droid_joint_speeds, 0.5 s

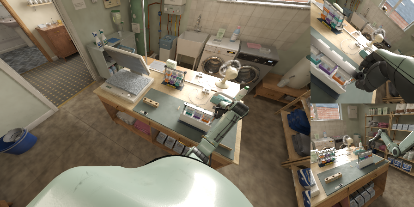R joints 16 30 90 13 -84 -20, 730 -118 256, 1 -1 -100, 99 11 0, 33, tips 19 30 149, 31 82 150, 8 82 150, -14 48 79. Torso joints 830. Base. Camera 95 40 944, 54 33 -78, 53 -85 0

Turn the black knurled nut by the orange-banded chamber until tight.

[0.16, 0.39, -0.71, 0.71, -0.39, -1.47, 0.71, 0.000, 0.000, 0.000, 0.000, 0.000, 0.000, 0.000, 0.000, 0.000, 0.000, 0.000, 0.000, 0.000, 0.000, 0.000, 0.000]
